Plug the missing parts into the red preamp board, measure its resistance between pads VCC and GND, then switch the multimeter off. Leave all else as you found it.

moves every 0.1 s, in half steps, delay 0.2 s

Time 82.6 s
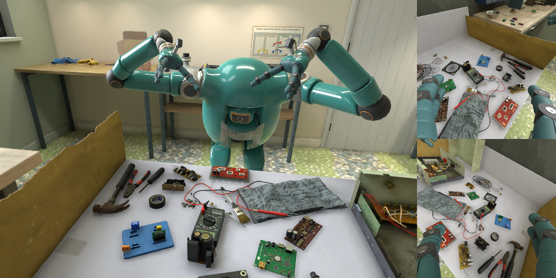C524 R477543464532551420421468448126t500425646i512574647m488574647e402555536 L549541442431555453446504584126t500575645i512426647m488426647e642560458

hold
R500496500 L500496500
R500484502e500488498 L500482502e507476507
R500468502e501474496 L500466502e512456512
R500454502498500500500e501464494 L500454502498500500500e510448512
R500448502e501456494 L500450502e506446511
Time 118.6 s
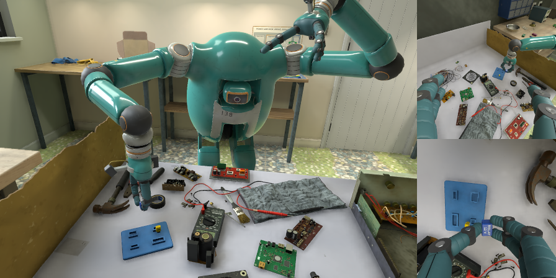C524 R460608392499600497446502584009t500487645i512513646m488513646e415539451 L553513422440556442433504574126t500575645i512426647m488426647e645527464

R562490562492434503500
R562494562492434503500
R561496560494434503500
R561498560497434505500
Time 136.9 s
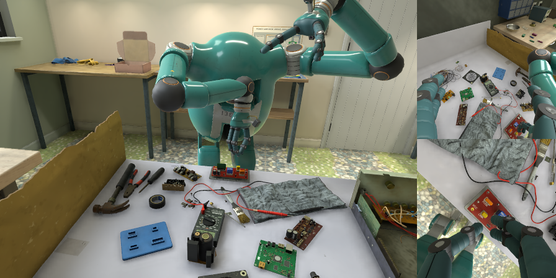C524 R531605463497598481426485434011t500486645i512515647m488513646e473545428 L553513422440556442432504574126t500575645i512426647m488426647e645527464

B500505493
B500508487
B501512482
B501515477
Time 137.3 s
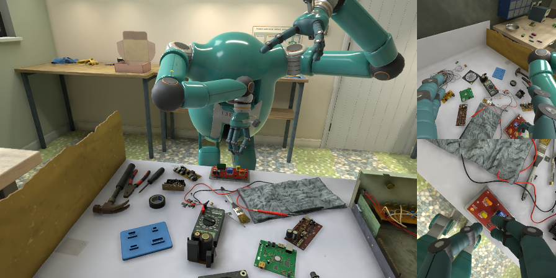C524 R531605462497598481426485435012t500485645i512515647m488514646e473545429 L553513422440556443433504574126t500575645i512426647m488426647e645527463

R502500500 B501518473
B502521468
B502524463
B502526459
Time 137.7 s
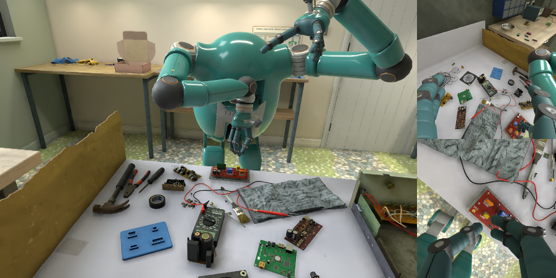C524 R532605463496598481421485440012t500485645i512515647m488514646e472545433 L552513421436556447438504579126t500575645i512426647m488426647e647527456

B503529456
B503531453
B503533449
B503535446
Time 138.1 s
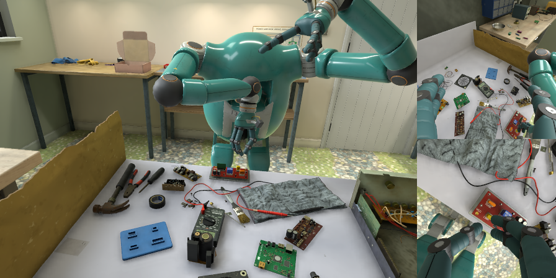C524 R535605463494598481415485450012t500485645i512515647m488514646e472545441 L549513419430556455448504585126t500575645i512426647m488426647e647527442

B504536444
B504537442
B504538441
B504539440
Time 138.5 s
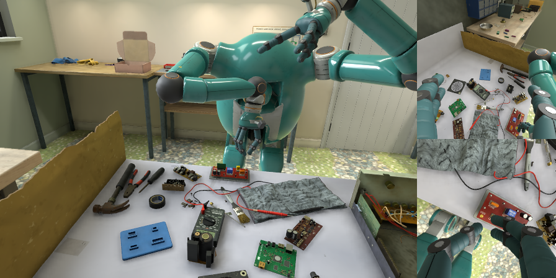C524 R538605463491598483408485464012t500485645i512515647m488514646e472545451 L545513417424556467462504593126t500575645i512426647m488426647e646527424

B504540440
B504539440
B504539440
B504538441
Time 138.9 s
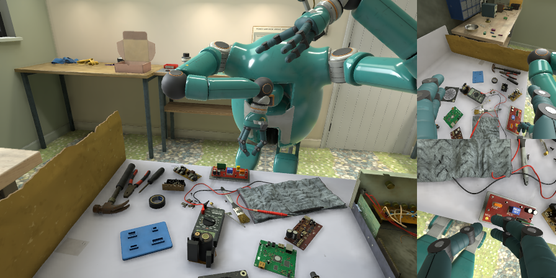C524 R542605461488598485403485481012t500485645i512515647m488514646e475545462 L541513416419556481480504598126t500575645i512426647m488426647e641527404

B504537442
B504536444
B504535446
B503534449
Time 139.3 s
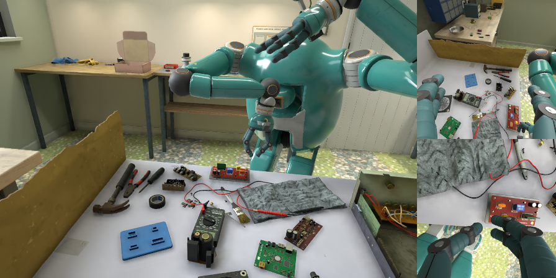C524 R545605460485598487401485499012t500485645i512515647m488514646e479545472 L536513415417556496498504600126t500575645i512426647m488426647e632527386

B503531452
B503529456
B502526459
B502524463
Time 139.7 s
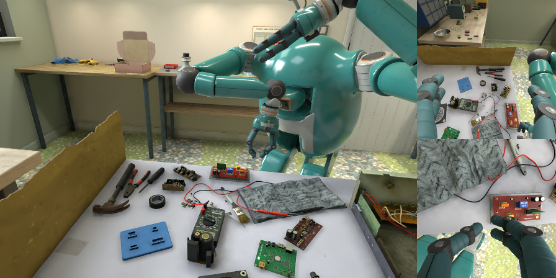C524 R548605458483598490402485514012t500485645i512515647m488514646e485545480 L532513415417556509513504599126t500575645i512426647m488426647e622527371

B502521467
B501518472
B501515477
B501512482
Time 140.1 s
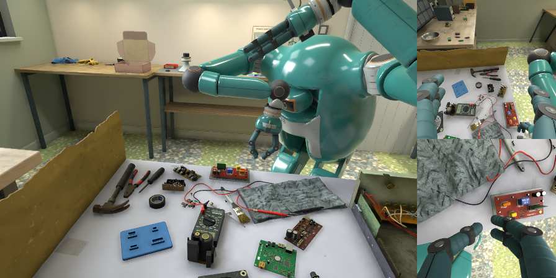C524 R550605456482598492404485525012t500485645i512515647m488514646e489545486 L529513415419556518524504597126t500575645i512426647m488426647e614527361

B501509487
B500505492
hold
hold
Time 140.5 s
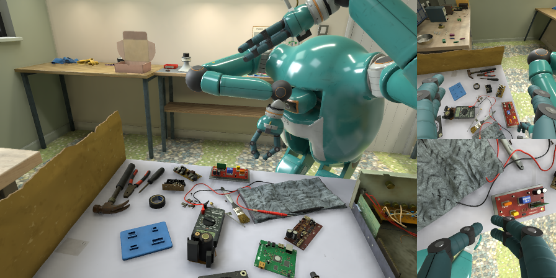C524 R551605455482598493406485531012t500485645i512515647m488514646e492545488 L527513415420556523530504595126t500575645i512426647m488426647e609527357

hold
hold
R503500495498502500500t500499500m500501500
R513498480489512498500t500494500i500505499m500506500
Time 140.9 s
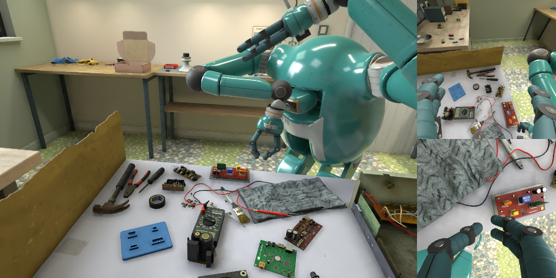C524 R550605455482598493406485531012t500485645i512515647m488514646e492545488 L527513416420556523530504595126t500575645i512426647m488426647e609527357

R525496457481524493500
R541494434472536489500t500495500m500505500
R553494418467546483500
R557496407472550479500
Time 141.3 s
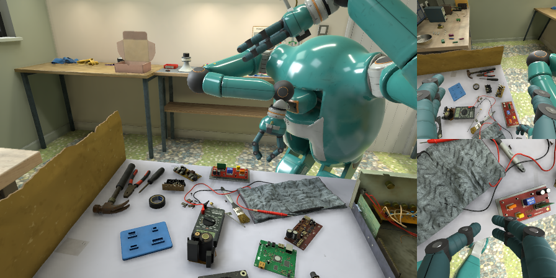C524 R553605450483598487409490541019t500481645i512517646m488517646e494547486 L527513416420556523530504595126t500575645i512426647m488426647e609527357

R558500401481550475500
R559506398496552474500
R559512398508552474500
R556522403519550478500
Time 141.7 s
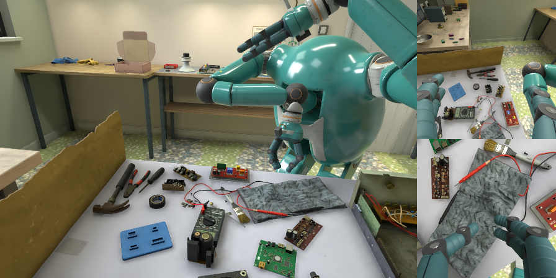C524 R565604431490596473430512570023t500479645i512520646m488520646e503555477 L527513416420556523530504595126t500575645i512426647m488426647e609527357

R550532412526548483500
R536542437527540489500
R522546462523532494500
R509532484516518497500
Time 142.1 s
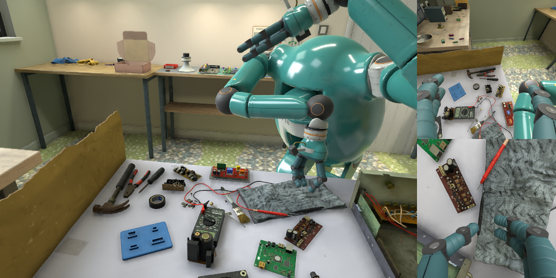C524 R578608410498599488463510592023t500479645i512520646m488520646e522559465 L527513416420556523530504595126t500575645i512426647m488426647e609527357

R503512495506506499500
hold
hold
R507516507498498498500t500503500i500498500m500497500
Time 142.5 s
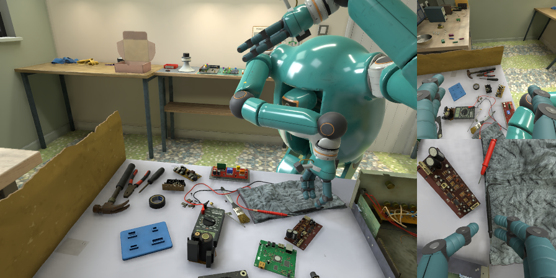C524 R581615405500600501478499598023t500479645i512520646m488520646e531561460 L527513416420556523530504595126t500575645i512426647m488426647e609527357

R515532514t500502500i500499500m500499500
R512536512500498500500t500507498i500495499m500495499
R505532507500498500500t500501500i500500501m500499500
R503526504t500506498i500496499m500495499
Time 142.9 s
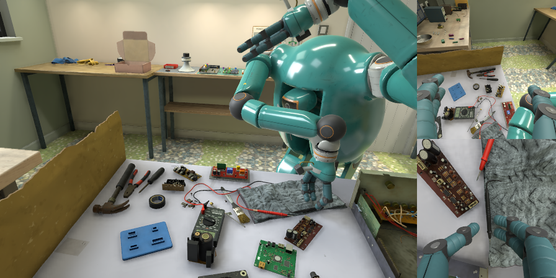C524 R583618407501600500478500597020t500481645i512519646m488518646e531563461 L527513416420556523530504595126t500575645i512426647m488426647e609527357

R500520502t500499501i500499501m500500501
R500514500t500503499i500497499m500497499
R500512500t500497501i500501500m500501500
Rt500498501i500500501m500501501
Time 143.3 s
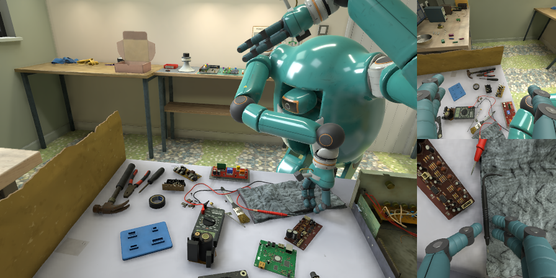C524 R583624408500600500477500597013t500485644i512516646m488515646e532566462 L527513416420556523530504595126t500575645i512426647m488426647e609527357

R500508498
Rt500503501i500498502m500498502
Rt500504500i500497501m500497501
Rt500505500i500496501m500496501
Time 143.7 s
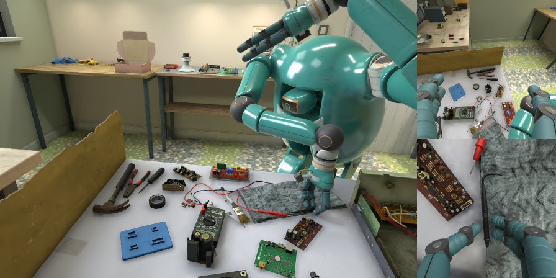C524 R583625408500600500477500597015t500483645i512516646m488515646e532566462 L527513416420556523530504595126t500575645i512426647m488426647e609527357

Rt500505500i500496500m500495500
Rt500505500i500496500
Rt500500499i500496500m500501500
Rt500504498i500498499m500498499
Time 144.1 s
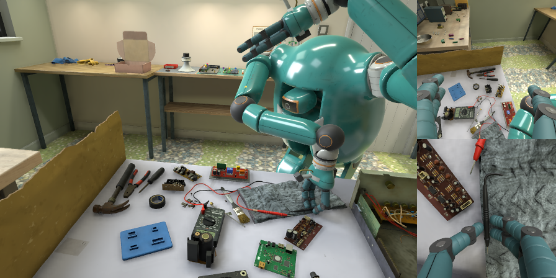C524 R583625408500600500477500597008t500487646i512513646m488512646e532566462 L527513416420556523530504595126t500575645i512426647m488426647e609527357

Rt500510496i500493498m500493498
Rt500516493i500489496m500488496
Rt500517493i500488496m500487496
R500500498
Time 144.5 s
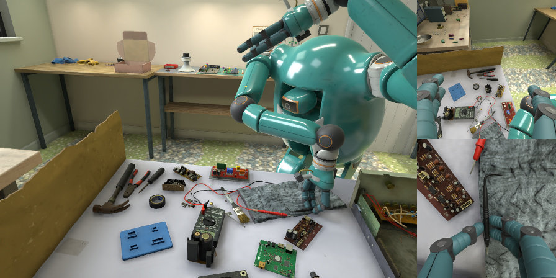C524 R583625408500600500477500597006t500489645i512512646m488511646e532566462 L527513416420556523530504595126t500575645i512426647m488426647e609527357

R500486498
R500464498
R500436500t500515492
R498440500
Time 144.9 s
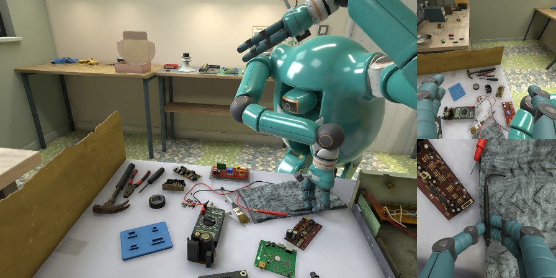C524 R583624408500600500477500597004t500490645i512512646m488511647e532565462 L527513416420556523530504595126t500575645i512426647m488426647e609527357

R500470500
R500494500
hold
hold
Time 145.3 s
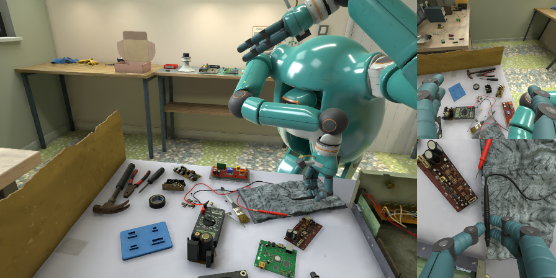C524 R583613408500600500477500597004t500490645i512512646m488511647e530561461 L527513416420555523530504595126t500575645i512426647m488426647e609527357

R482480513494490499500 L485518486497502492500t500492500i500509500m500509500
R458464528486480500500 L471542471491502485500t500488500i500512500m500512500
R429464545480472501500 L461572464488504478500t500489500i500511500m500511500
R409472559476468502500e390502580 L461592464485504474500t500491499i500511499m500511499
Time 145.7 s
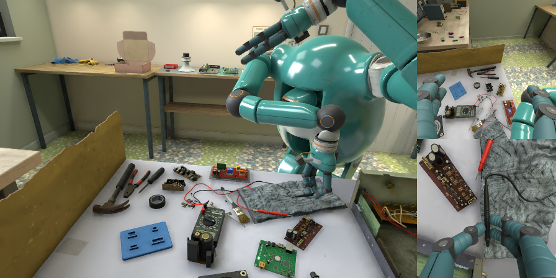C524 R581610409501600497472503596004t500490645i512512646m488511647e528560461 L525515414422559523531504595123t500571646i512431647m488431647e608527357

R398482568474464504500 L464604468485504470500t500493500i500511500m500511500
R397488571475464508500 L466608469485506470500t500494500i500511500m500511500
R398492568475464510500 L469608473487506472500t500494500i500512500m500512500
R398496568477464510500 L471610473487506472500t500493500i500512500m500512500
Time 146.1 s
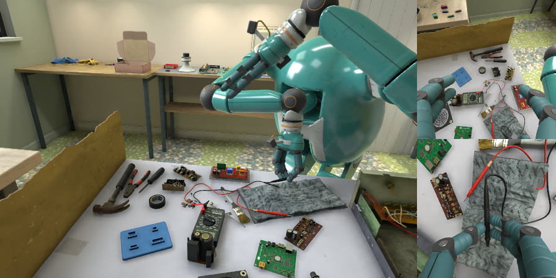C524 R561605422501598478449519584004t500490645i512512646m488511647e506560478 L517536406437575519536507593097t500559646i512445647m488445647e604531358

R396500569480466512500 L473608474485506470500t500493500i500512500m500512500
R396502569480466514500 L473608474485506470500t500492500i500512500m500512500
R396506569480466516500 L474608476487506472500t500491500i500512500m500512500
R396508569480468516500 L474610476487506472500t500491500i500512500m500512500
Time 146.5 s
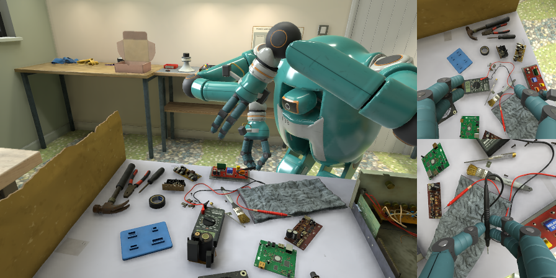C524 R539604436501593462428527564004t500490645i512512646m488511647e487556507 L512560400456589513542508590076t500552646i512458647m488458647e598537361

R396510567480468516500 L474610476487506470500t500491500i500512500m500512500
R398512567482470515500e513436644 L474608476487506470500t500491500i500512500m500512500
R413514558484474515500e520440612 L474610476489508471500t500488500i500512500m500512500
R434514542488480512500 L474606476489508471500t500488500i500505500m500505500
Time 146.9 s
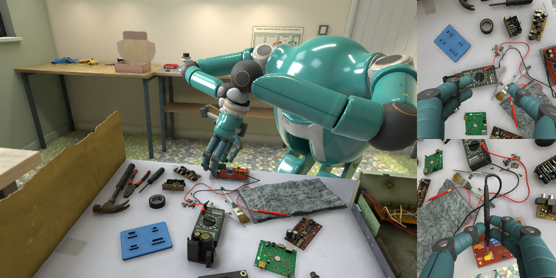C524 R517606450502586449412526540004t500490645i512512646m488511647e482548542 L506584395477597507548505588052t500541646i512472647m488472647e589542366

R463510523493488507500 L476590478490506475500t500488500i500505500m500505500
L478566481493504483500t500487500
R498500500 L488536488496502490500t500497499i500504499m500504499
L497512494t500489496i500510497m500510497
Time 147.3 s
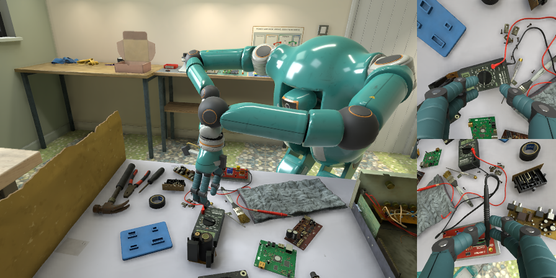C524 R505608457502582443406522527004t500490645i512512646m488511647e486538560 L502606390498600501554500584030t500528646i512480647m488480647e577547376

Lt500497499i500502499m500502499
Lt500489497i500506498m500506498
L500502500t500501502i500498502m500498502
L506514499t500499502
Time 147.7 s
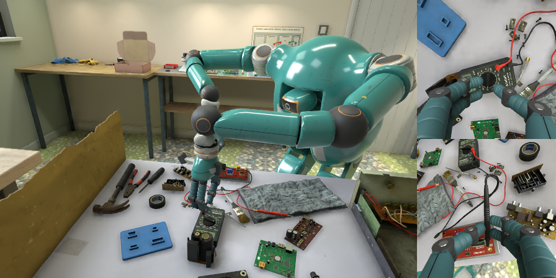C524 R505608457502582443406521527004t500490645i512512646m488511647e486538560 L501609389500600500554500584015t500519644i512486645m488486645e574548380

L512526498500498500500t500503501i500498501m500498501
L512532498t500494498i500505498m500505498
L508532499t500498500i500499500m500499500
L504528499i500499501m500499501
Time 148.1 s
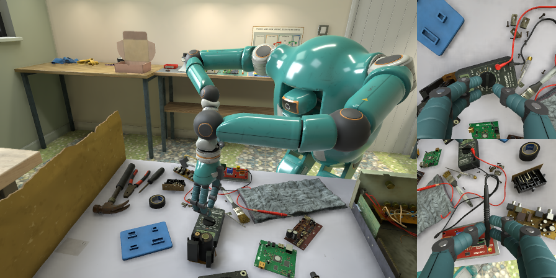C524 R505608457502582443406521527004t500490645i512512646m488511647e486538560 L502612389500600500553500585015t500518645i512485646m488485646e575550379

L500524500
L500518500
L500512500
L500506500
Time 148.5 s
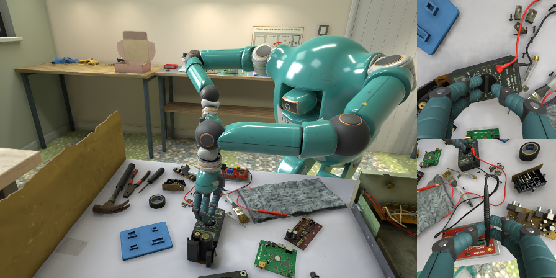C524 R505608457502582443406521527004t500490645i512512646m488511647e486538560 L503618389500600500553500585014t500516645i512485647m488485647e576553379

hold
L500502500t500497501i500505500m500505500
Lt500496501i500506500m500506500
Lt500495500m500506500
Lt500500499i500506499m500506499
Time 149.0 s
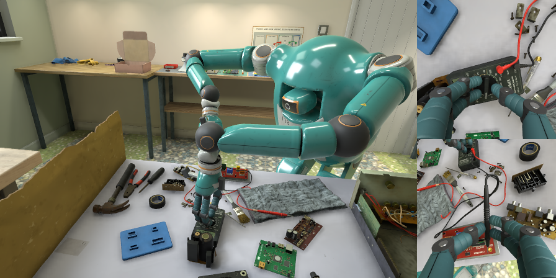C524 R505608457502582443406521527004t500490645i512512646m488511647e486538560 L503619389500600500553500585013t500516645i512486647m488485647e576553379

Lt500496498i500503498m500503498
Lt500492497i500505498m500505498
hold
hold
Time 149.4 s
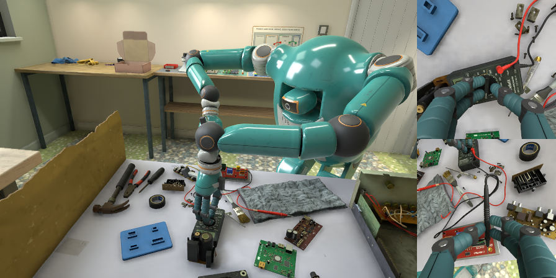C524 R505608457502582443406522527004t500490645i512512646m488511647e486538560 L503619389500600500553500585007t500515646i512490647m488490647e576553379

hold
hold
hold
L500504498500462502500m500504498
